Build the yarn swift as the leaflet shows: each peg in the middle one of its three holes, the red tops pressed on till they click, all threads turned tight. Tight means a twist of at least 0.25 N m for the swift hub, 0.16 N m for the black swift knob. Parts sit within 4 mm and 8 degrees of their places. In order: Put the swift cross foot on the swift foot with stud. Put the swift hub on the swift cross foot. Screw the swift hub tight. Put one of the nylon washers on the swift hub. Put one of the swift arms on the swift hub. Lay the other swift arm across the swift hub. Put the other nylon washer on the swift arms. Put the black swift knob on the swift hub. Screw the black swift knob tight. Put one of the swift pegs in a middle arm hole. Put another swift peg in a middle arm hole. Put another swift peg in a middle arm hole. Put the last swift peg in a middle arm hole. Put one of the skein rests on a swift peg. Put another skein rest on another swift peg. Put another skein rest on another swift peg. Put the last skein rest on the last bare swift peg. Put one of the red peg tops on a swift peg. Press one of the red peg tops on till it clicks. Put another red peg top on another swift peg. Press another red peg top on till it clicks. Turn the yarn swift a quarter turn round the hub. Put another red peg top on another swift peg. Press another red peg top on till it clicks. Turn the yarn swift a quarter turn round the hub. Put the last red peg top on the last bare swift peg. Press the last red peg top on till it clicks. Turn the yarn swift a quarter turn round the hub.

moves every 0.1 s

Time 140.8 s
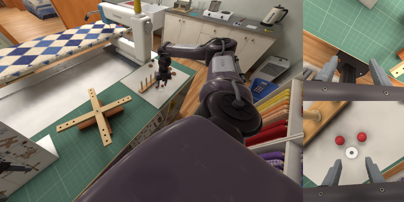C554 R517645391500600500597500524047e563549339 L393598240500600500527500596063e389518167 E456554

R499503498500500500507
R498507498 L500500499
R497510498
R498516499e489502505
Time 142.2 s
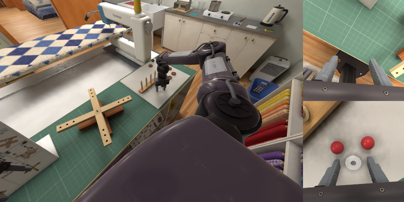C554 R516659391500600499597500524054e557553341 L393598240500600500527500596063e389518167 E456554

R500499498500500500460
hold
R500498499500500500460
hold
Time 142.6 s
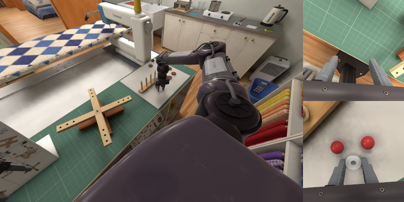C554 R516659391500600499597500524031e557553341 L393598240500600500527500596063e389518167 E456554

R500499499
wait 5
R500495499
R500491499
R500485498
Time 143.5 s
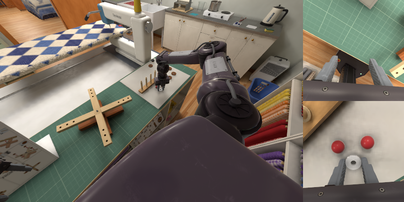C554 R516657391500600499597500524031e558552340 L393598240500600500527500596063e389518167 E456554

R500480498
R495476496500499500500
R488475492500497500500
R477476486500496499500
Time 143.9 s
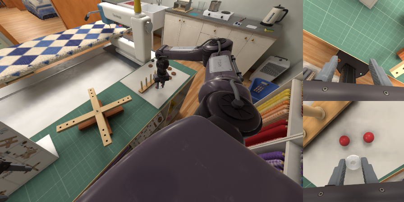C554 R513648389499600500597501526031e560549340 L393598240500600500527500596063e389518167 E456554

R466479481500495499500
R456480476500493500500e482493507
R451481473500492500500e476492508
R450481472500492500500e470490507
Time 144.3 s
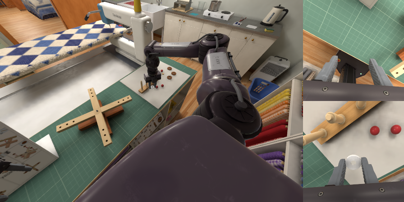C554 R495639380500600500594500535031e554546342 L393598240500600500527500596063e389518167 E456554

R450482472500492500500e466486507
R450483473500492500500e461481505
R450484473500492500500e459485503
R449486472500492500500e458490501
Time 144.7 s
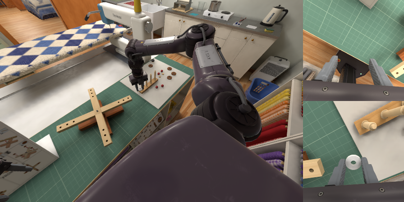C554 R473632368501600500588499547031e539539344 L393598240500600500527500596063e389518167 E456554

R449489472499491501500e454488498
R449495472499491501500e452492495
R449497473500492500500e451498492
R448498472500492500500e447502488
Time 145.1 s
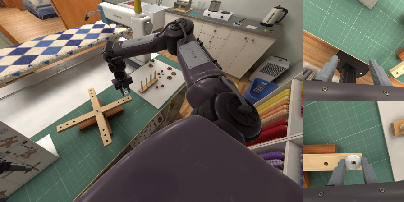C554 R450629356501600499582500558031e519536342 L393598240500600500527500596063e389518167 E456554

R448499471500491501500e448502484
R448499471501491501500
R449499472501492500500
R450499473500492500500
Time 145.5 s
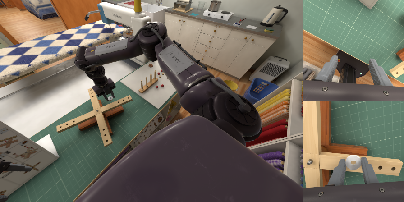C554 R427629344501600500574499568031e497537333 L394598240500600500527500596063e389518167 E456554

R452499474500491501500
R459499477500492501500
R468500482500495501500
R480500489500497501500
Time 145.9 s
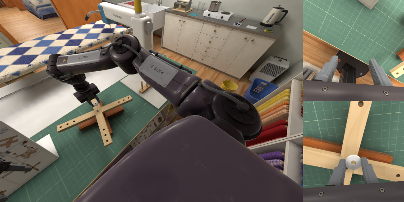C554 R408629334501600499566500576031e479541319 L394598240500600500527500596063e390518167 E456554

R490499494
hold
R502500499
hold
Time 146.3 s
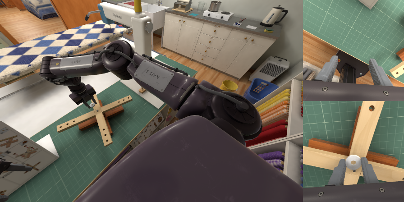C554 R405629332500600500565500576031e476542315 L394598240500600500527500596063e390518167 E456554

hold
hold
hold
R504499500
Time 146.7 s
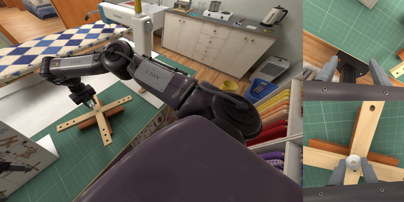C554 R405629332500600500565500576031e476542315 L394598240500600500527500596063e390518167 E456554

R506500501
hold
hold
hold
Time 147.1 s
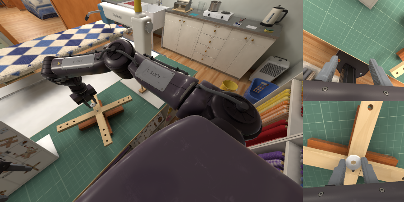C554 R406629333500600499565500576031e477542316 L394598240500600500527500596063e390518167 E456554

hold
R506501496
R509503493e504497503
R512504490
